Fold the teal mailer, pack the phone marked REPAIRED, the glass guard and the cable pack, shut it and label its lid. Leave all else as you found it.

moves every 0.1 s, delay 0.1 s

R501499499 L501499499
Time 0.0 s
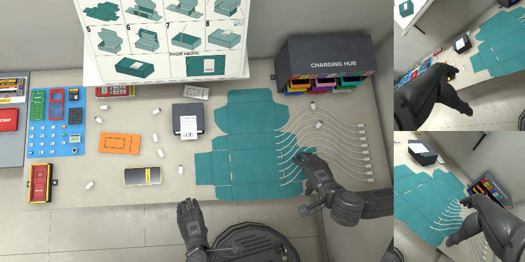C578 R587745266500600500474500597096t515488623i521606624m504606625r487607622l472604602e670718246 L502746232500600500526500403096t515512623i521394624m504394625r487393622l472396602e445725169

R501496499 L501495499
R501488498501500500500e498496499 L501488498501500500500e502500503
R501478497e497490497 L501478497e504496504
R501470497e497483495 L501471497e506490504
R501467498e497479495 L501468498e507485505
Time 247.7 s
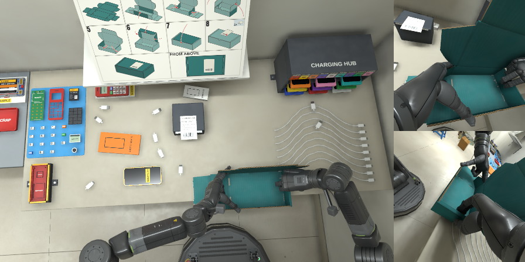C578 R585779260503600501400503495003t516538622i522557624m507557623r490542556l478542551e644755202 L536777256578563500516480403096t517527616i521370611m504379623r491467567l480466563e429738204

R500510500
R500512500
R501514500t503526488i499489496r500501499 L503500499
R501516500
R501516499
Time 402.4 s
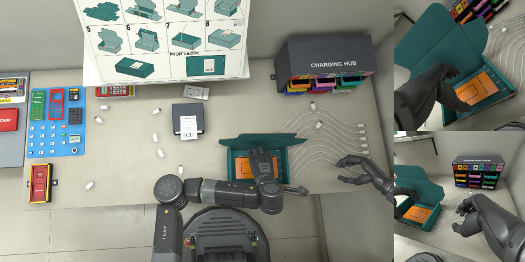C578 R622751270435576499499500600026t515527624i521567625m504567625r487568622l472570609e661754179 L559766276501600503500503400089t515505624i521402625m504401625r488401622l472403606e481739252

hold
L484497497t500498500i500501500m500502500r500502500l500502501e485490503
L469495494t500492500i500507500m500507500r500507500l500505502e468480506
L456493492t500491500i500508500r500506500l500503501e454472506
L452494492t500491501i500504500m500502500r500506500l500503501e452472502
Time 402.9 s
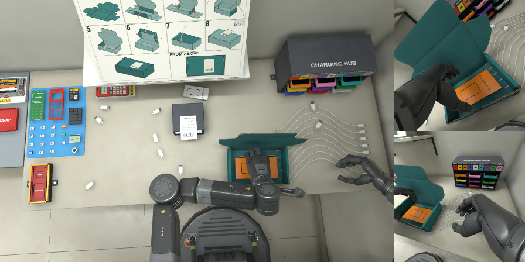C578 R622751270435576499499500600026t515527624i521567625m504567625r487568622l472570609e661754179 L554765275501600503500503400084t515503624i521404626m504403625r488403621l472405607e476736253

L450495493t500499500m500502500r500502500l500504501e450480495
L447497493t500497500i500504500m500505500r500505500e448489488
L444499493i500504500m500505500e444496481
L441499494499501500500t500499500i500500499m500501500e441498474
L437499495499502500500t500487500i500506500m500503500e436495466
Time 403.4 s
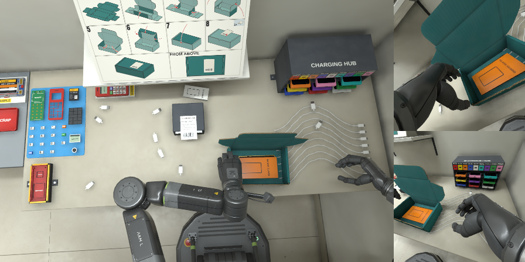C578 R622751270435576499499500600026t515527624i521567625m504567625r487568622l472570609e661754179 L530763271501600503500503400068t515494625i521412626m504411625r488411621l472410609e451728249

L435499497499502501500t500499500i500501500m500502500e437492460
L436499501499502501500t500493500i500506501m500503500e439491454
L437500505498502500500t500506500i500498500m499500500l500501501e445494448
L439501511498503500500
L440503518l500500501
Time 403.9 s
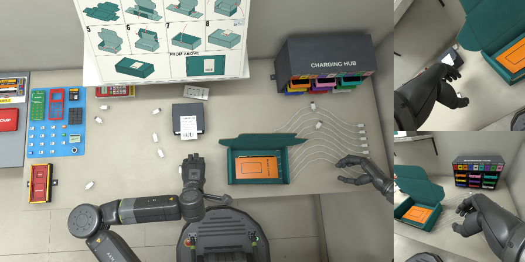C578 R622751270435576499499500600026t515527624i521567625m504567625r487568622l472570609e661754179 L500763270501600501497501400059t515488625i521416626m504413625r488412621l472410609e421725229

L439505529499502501500i500499500
L439508538499502500500
L446510546499503500500
L456510551500503500500
L470510556500503500500e508502515
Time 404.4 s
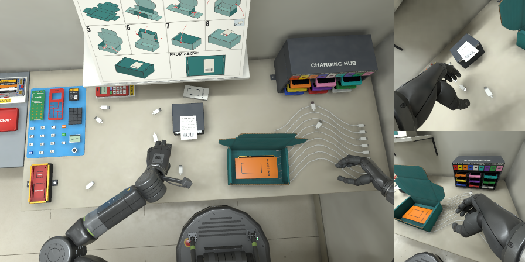C578 R622751270435576499499500600026t515527624i521567625m504567625r487568622l472570609e661754179 L472766284500600499492499400066t515493625i521413626m503413625r488412621l473413610e408721210

L480511559500502501500e516504528
L488512562499502501500e523504537
L491512562499502501500
L493511561500503500500
L495510559500503500500
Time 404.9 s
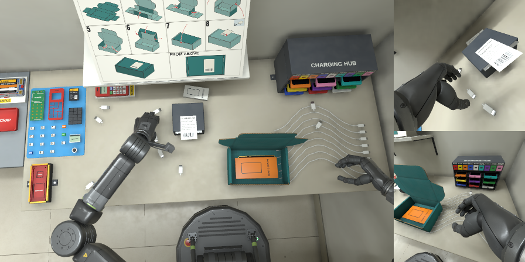C578 R622751270435576499499500600026t515527624i521567625m504567625r487568622l472570609e661754179 L461772312500600497488497401066t515493625i521413626m503413625r488412621l473413610e416723223

L498509556
L503507552500502501500
L511505548
L518504544
L522503540
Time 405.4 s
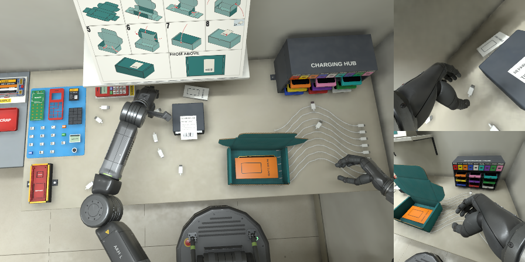C578 R622751270436576499499500600026t515527624i521567625m504567625r487568622l472570609e661754179 L460776338500600496485496401066t515493625i521413626m503413625r488412621l473413610e435725241

L523502535
L518501523
L511499510
hold
hold
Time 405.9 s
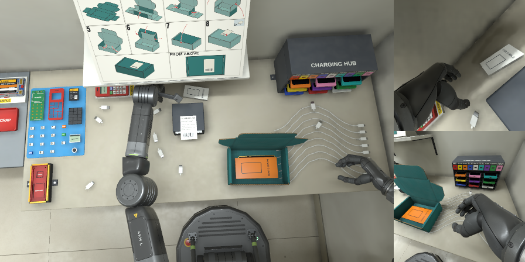C578 R622751271435576499499500600026t515527624i521567625m504567625r487568622l472570609e661754179 L468778352499600496485496401066t515493625i521413626m503413625r488412621l473413610e458723253

hold
hold
hold
L502499500
hold
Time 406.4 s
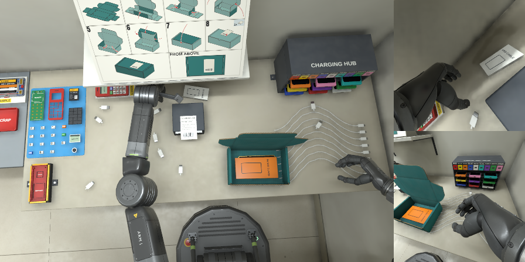C578 R622751270435576499499500600026t515527624i521567625m504567625r487568622l472570609e661754179 L468778352499600496485496401066t515493625i521413626m503413625r488412621l473413610e458723253

hold
hold
L510499501
L521499504
L532499506
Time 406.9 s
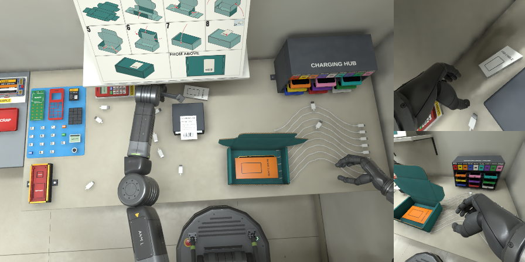C578 R622751270435576499499500600026t515527624i521567625m504567625r487568622l472570609e661754179 L472778353499600496484496401066t515493625i521413626m503413625r488412621l473413610e461723254

L535499506
L538500506
L538501504
L538501500
L536500497
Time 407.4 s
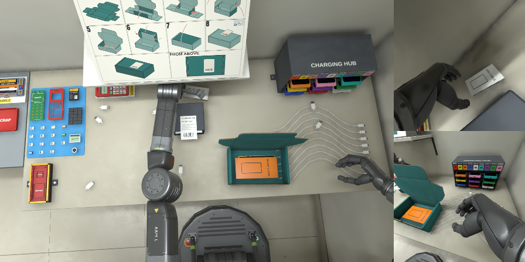C578 R622751270435576499499500600026t515527624i521567625m504567625r487568622l472570609e661754179 L488778356499600496484496401066t515493625i521413626m503413625r488412621l473413610e476720257

L533501494
L529502493
L518508493
L507512496
L500513498
